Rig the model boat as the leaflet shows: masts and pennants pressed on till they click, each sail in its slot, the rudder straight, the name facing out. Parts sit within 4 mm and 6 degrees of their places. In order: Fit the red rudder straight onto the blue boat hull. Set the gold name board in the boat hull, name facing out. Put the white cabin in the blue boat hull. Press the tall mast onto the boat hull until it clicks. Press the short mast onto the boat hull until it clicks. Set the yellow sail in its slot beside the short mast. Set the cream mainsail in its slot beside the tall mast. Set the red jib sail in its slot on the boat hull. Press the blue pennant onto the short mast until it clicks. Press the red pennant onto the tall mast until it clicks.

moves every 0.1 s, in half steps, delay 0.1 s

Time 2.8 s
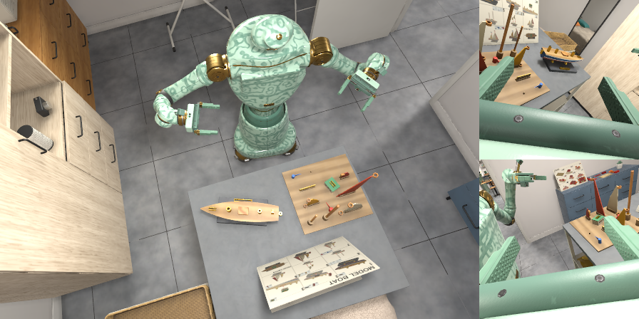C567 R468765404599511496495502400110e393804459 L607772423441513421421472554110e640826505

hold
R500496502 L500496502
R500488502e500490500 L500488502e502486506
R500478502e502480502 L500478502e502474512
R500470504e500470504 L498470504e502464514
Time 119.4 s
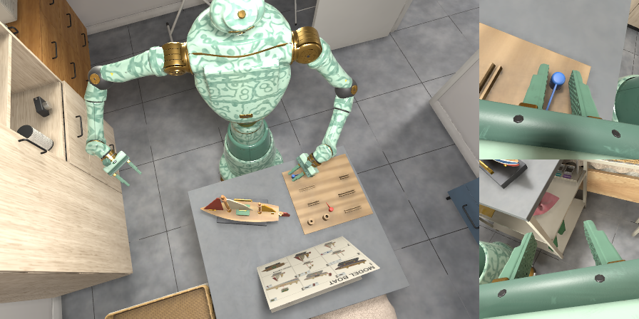C567 R368806353560562448435499424062e357726433 L548850368430563466455499589023e605773443

hold
hold
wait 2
L500478500
L498456498
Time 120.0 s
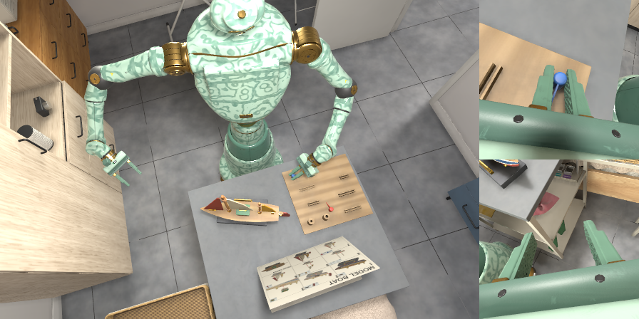C567 R368806353560562448435499424062e357726433 L548850368430563466455499589015e605773443

L490446486500504500500
L477440471500508500500
L465432455500510500500
L457426443500512500500
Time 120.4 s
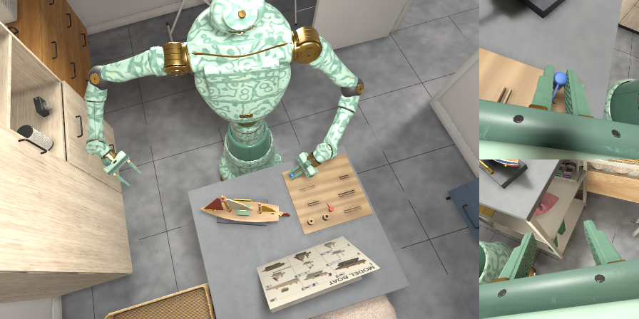C567 R368806353560562448435499424062e357726433 L544837364430563468458499591015e610768440

L453422441500514502500
L455420441500514500500
L455420441500514500500
L453422441500514500500
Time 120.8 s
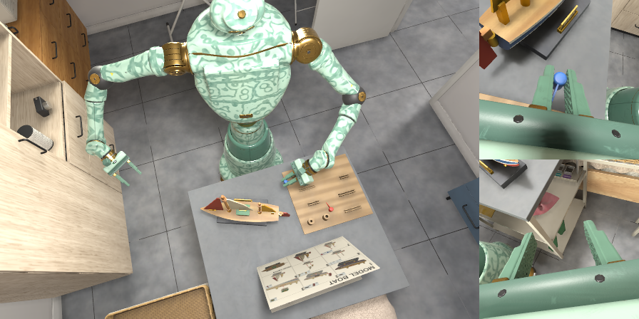C567 R368806353560562448435499424062e357726433 L534820351427563476468499595015e609765426

L455422439500514500500e468486429
L455422439500514500500
L455420441500514500500
L455422441500514500500
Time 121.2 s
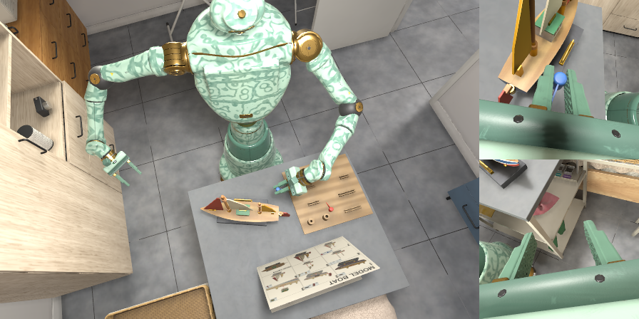C567 R368806353559562448435499424062e357726433 L524803337424563484478499598015e603761410

L455424443500512500500
L459428445500510500500
L467442457500510500500
L477458471498508500500
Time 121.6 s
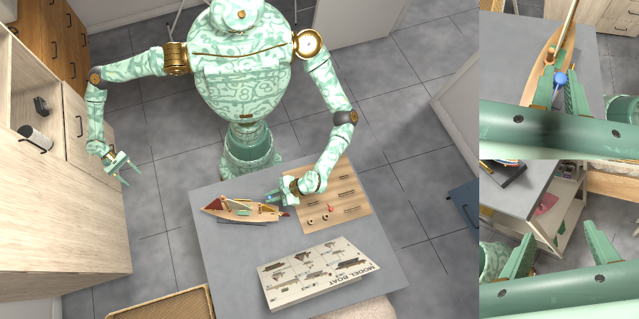C567 R368806353559562448435499424062e357726433 L515787325423563491488499599015e593753394

L490478486
L498494496
hold
hold
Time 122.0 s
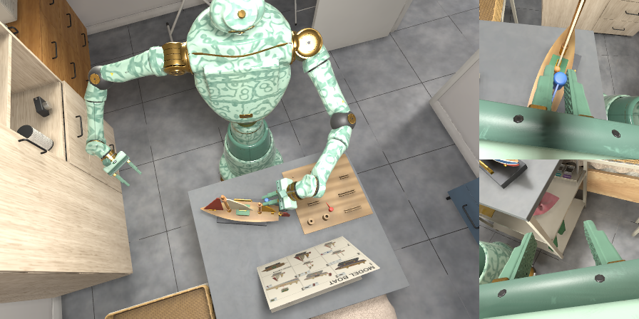C567 R368806353560562448435499424062e357726433 L513783322423563493490499600015e589750389

L484504498500498502500
L470508495
L466510495500498502500
L474510497
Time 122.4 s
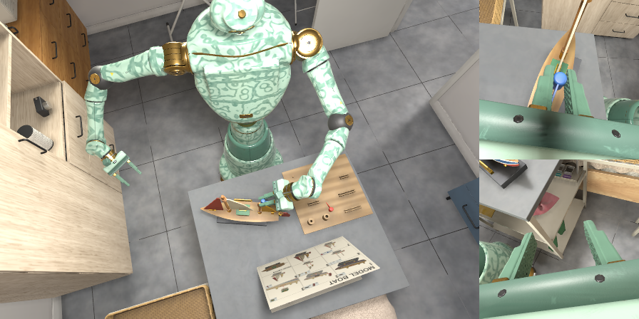C567 R368806353559562448435499424062e357726433 L509784321422562492489499599015e587750389

L486510498
L496510500
L500510500
L500510500
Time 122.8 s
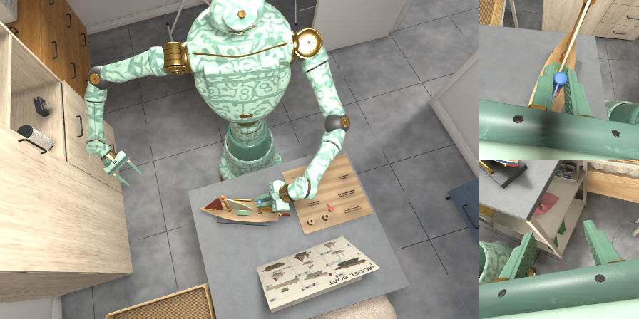C567 R368806353560562448435499424062e357726433 L506787321422562492489499599015e584752388

hold
L500502500
hold
hold
L500506500
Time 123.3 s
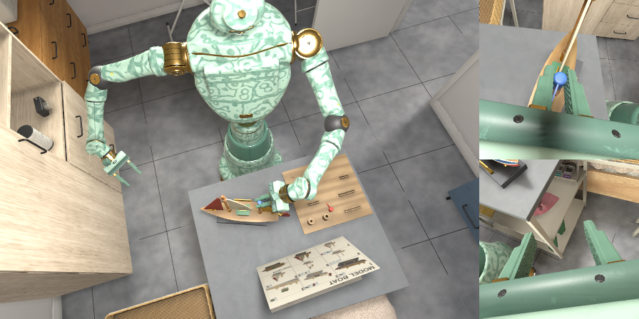C567 R368806353560562448435499424062e357726433 L506788321422562492489499599015e584752388

L500514500
L500518500
L500518500
L500520500
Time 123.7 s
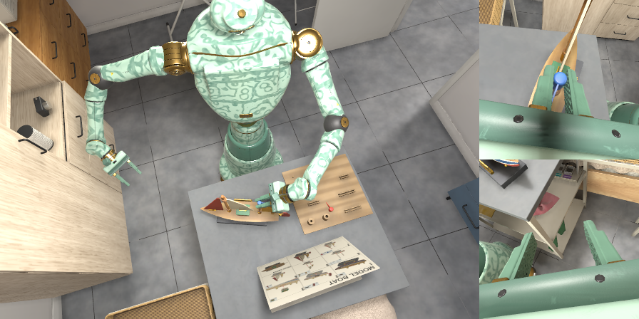C567 R368806354560562448435499424062e357726433 L506789321421561491489500599015e584753388

hold
hold
hold
L500508500
L500500500
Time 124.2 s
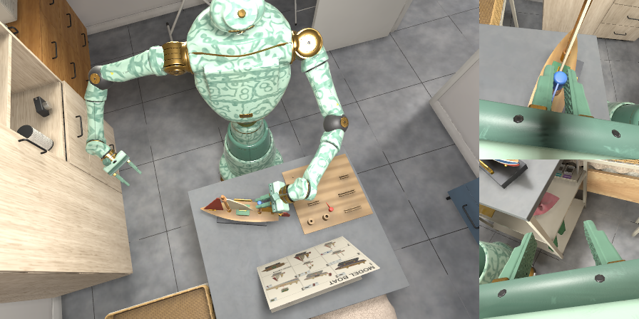C567 R368806354560562448435499424062e357726433 L506789321421561491489500599015e584753389

L500498500502500498500
hold
hold
L500496500500500500515
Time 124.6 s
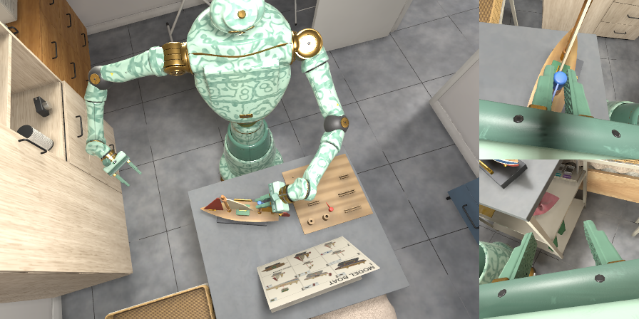C567 R368806353560562448435499424062e357726433 L506789321422562492489499599015e584753388

hold
hold
hold
L506490502
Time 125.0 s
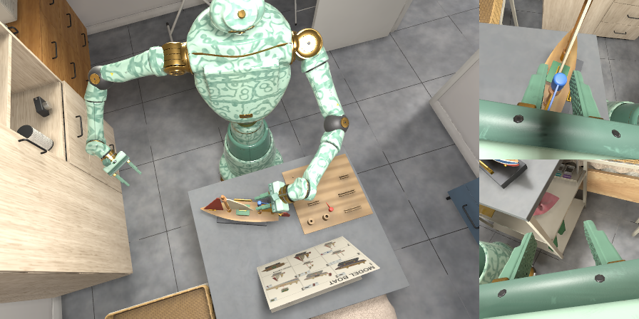C567 R368806353560562448435499424062e357726433 L506789321422562492489499599030e584753388

L516472504
L532460505500498500500
L548458511500494500500
L563468523500490502500
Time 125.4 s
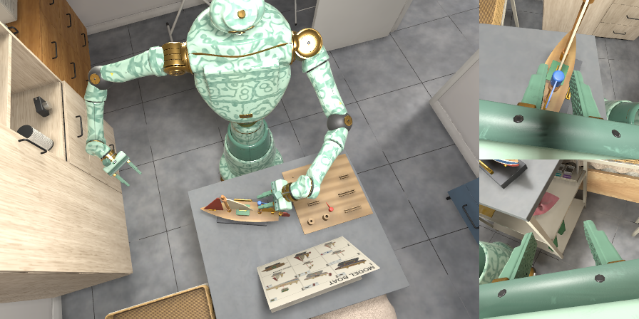C567 R368806353560562448435499424062e357726433 L509784321422562491488499599030e588751389

L579488534500482502500e571512560
L591500540500476502500
L597506542500474504500
L597510542500474504500
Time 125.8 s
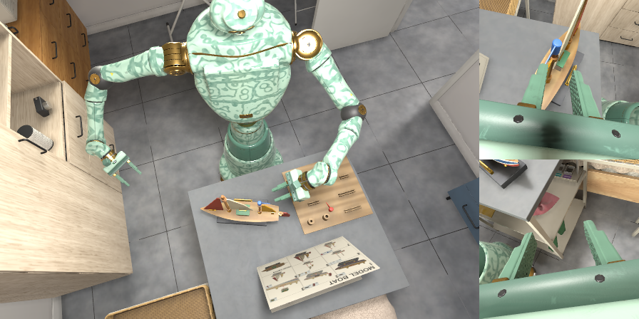C567 R368806353560562448435499424062e357726433 L526780328424561480475499597030e603752401

L597514542500474502500
L597518542500476502500
L595522542500476502500
L595528540498474502500
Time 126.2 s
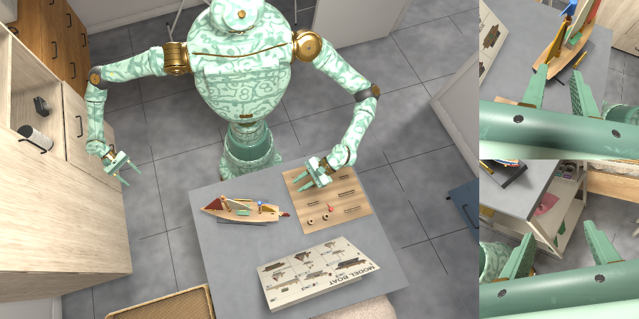C567 R368806353560562448435499424062e357726433 L548783337428560465456499590030e618750422

L593534540498476502500
L591536538500476502500
L589534538500476502500
L577530532500480502500
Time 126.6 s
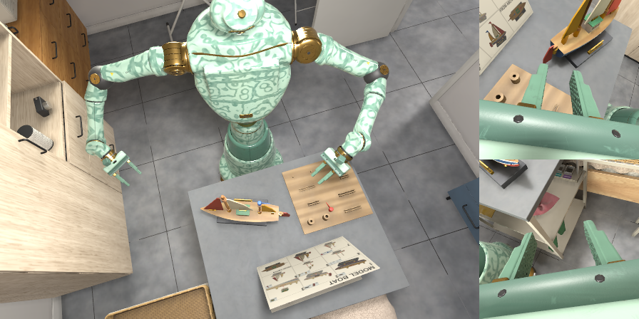C567 R368806353560562448435499424062e357726433 L568789346435559451440499580030e626743440

L557524525500486502500
L534514513500490500500
L514506506
hold
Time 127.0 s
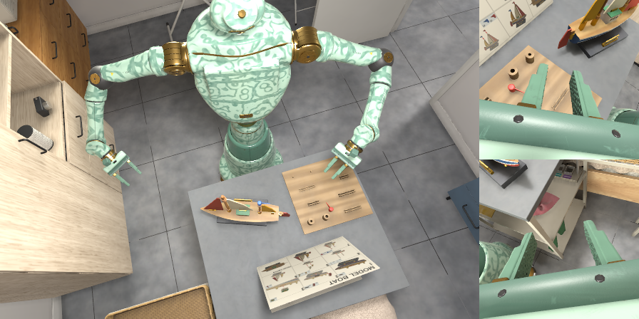C567 R368806354560562448435499424062e357726433 L581794351441558444430499572030e629737448

L500500500
hold
B501496496
B505485484
B509471470
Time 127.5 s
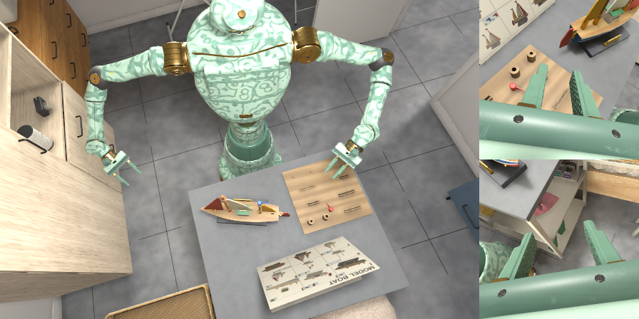C567 R367806354559562448435499424062e356726433 L581795351441558444430499572030e629736447

B511460458
B513454452
B513455452
B511462459
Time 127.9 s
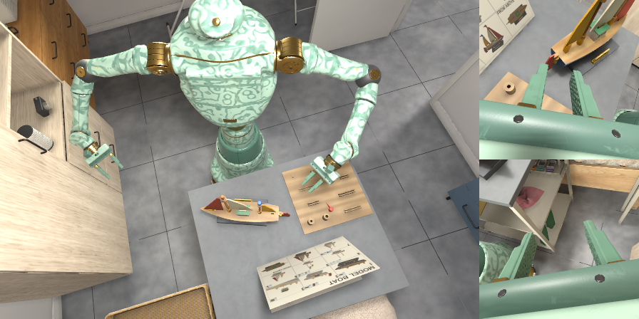C567 R340807364553562442426499432062e339726444 L552795336435558451439499580030e611736426

B508474472
B504488487
hold
hold
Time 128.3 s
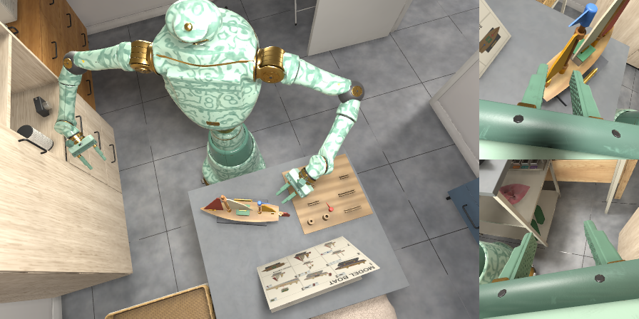C567 R321807373548561437421500439062e328726453 L529794327431559457447499584030e597736412

hold
hold
L508508500500492500500
L526518499500484500500
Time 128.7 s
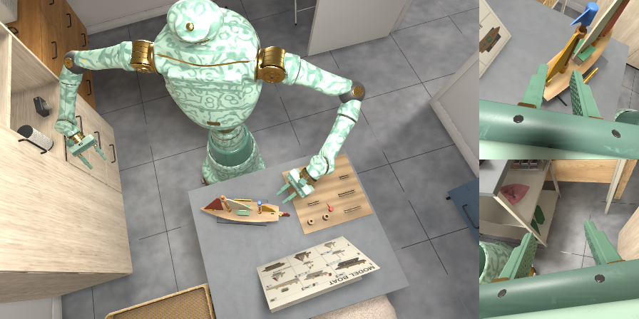C567 R321806373548562437421499439062e328726453 L530795327431558457447499585030e597736412

L540528501498476500500
L546534501498470500500
L550538499498466500500
L552540499498464500500
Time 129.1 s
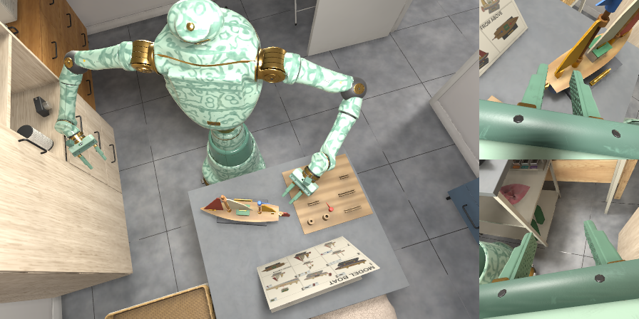C567 R322806373547562437421499439062e328726453 L538800327439558446433499574030e598734415

L556542501496464500500
L558542503496464500500
L556542503498464500500
L556542503498464500500
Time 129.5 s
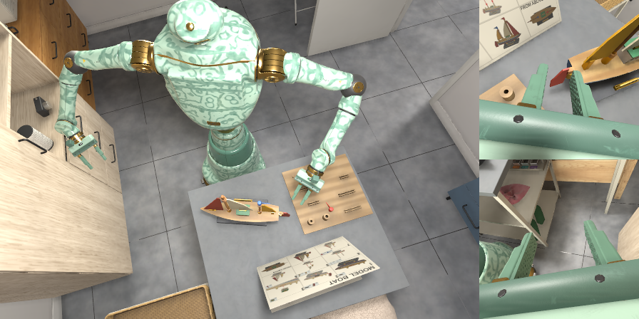C567 R322806373548562437421499439062e328726453 L550809327456556430416501553030e599735418

L558542503498462500500
L558542505498462500500
L558542505498464500500
L556542505498464500500
